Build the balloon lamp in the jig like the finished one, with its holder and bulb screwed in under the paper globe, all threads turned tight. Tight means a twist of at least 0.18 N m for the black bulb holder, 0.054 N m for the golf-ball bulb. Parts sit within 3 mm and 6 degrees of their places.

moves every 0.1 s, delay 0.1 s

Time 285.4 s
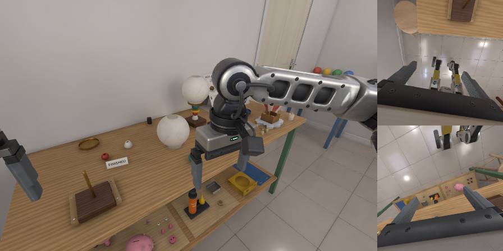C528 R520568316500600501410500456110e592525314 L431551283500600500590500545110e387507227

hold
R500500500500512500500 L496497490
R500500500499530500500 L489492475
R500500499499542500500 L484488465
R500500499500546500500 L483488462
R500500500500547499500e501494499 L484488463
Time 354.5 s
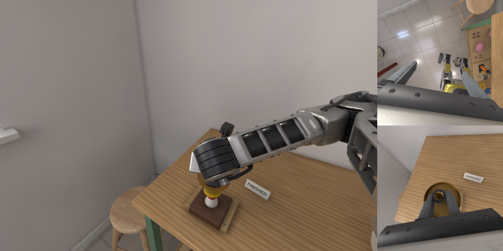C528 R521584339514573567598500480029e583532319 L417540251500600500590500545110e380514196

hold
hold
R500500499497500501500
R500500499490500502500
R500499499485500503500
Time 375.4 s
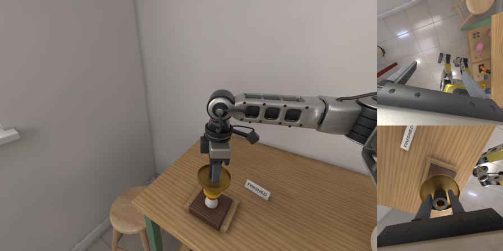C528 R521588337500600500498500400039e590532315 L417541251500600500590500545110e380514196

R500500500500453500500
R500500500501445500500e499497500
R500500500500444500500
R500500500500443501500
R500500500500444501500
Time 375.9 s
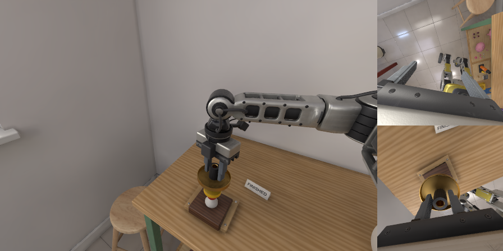C528 R521587337500600500581500441039e590532315 L417540251500600500590500545110e380514196

R500500500500444500500
R500500500500444500500
R500500500500444500500e500499500
R500500500500444501500
R500500500500443501500
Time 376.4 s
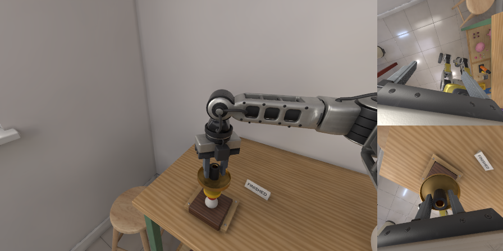C528 R521588337500600500592500540039e590533315 L417541251500600500590500544110e380514196

R501501500500444500500
R500500500500444500500e500498500
R499500500500444501500
R500500500500444501500
R501500500500443500500
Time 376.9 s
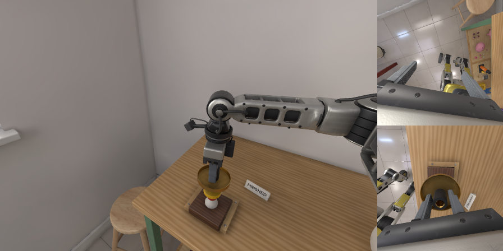C528 R521588337500600500512500599039e590533315 L417541251500600500590500545110e380515196

R500500500500443500500
R500500500500444500500e500497499
R500500500500444501500
R500499500500444501500
R500500500500444500500
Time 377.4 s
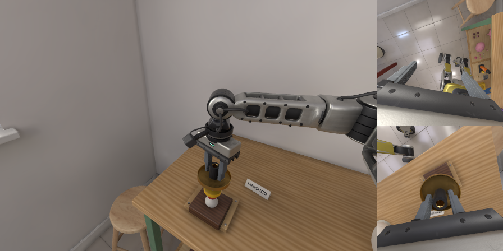C528 R521587337500600500420500560039e590532315 L417540251500600500590500545110e380514196

R500500500500444500500
R500500500500444500500
R500500500500444500500e500498500
R500500500500443500500
R499500500500443501500
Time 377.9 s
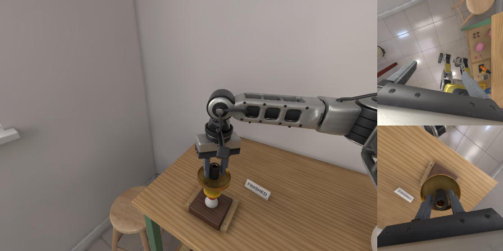C528 R521588337500600500408500461039e590533315 L417541251500600500590500545110e380514196

R500501500500444500500
R500500500500448500500
R500500500500467500500
R500500500500488500500
R500500500500498500500
